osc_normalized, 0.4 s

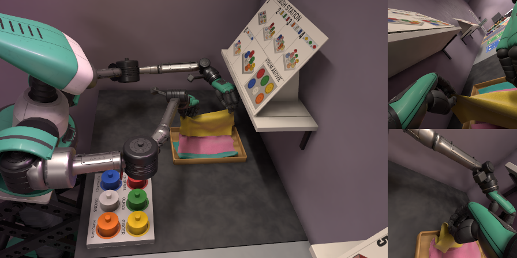R 536 244 887, 6 13 -99, 47 87 14, 0, tips 15 47 121, 20 58 125, 4 59 124, -13 56 122, -28 57 109. L 723 243 919, 31 -45 -84, -45 71 -54, 0, tips 14 -45 122, 21 -56 126, 4 -56 124, -13 -52 121, -27 -54 109. Base. Camera 390 -809 1694, 14 76 -64, 99 -10 10

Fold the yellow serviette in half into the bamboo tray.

[0.000, 0.000, 0.000, 0.000, 0.000, 0.000, 1.00, 0.000, 0.000, 0.000, 0.000, 0.000, 0.000, 0.000, 0.000, 0.000, 0.000, 0.000, 0.000, 0.000, 0.000, 0.000, 0.000, 0.000, 0.000, 0.000, 0.000, 0.000, 1.00, 0.000, 0.000, 0.000, 0.000, 0.000, 0.000, 0.000, 0.000, 0.000, 0.000, 0.000, 0.000, 0.000, 0.000, 0.000, 0.000, 0.000, 0.000]
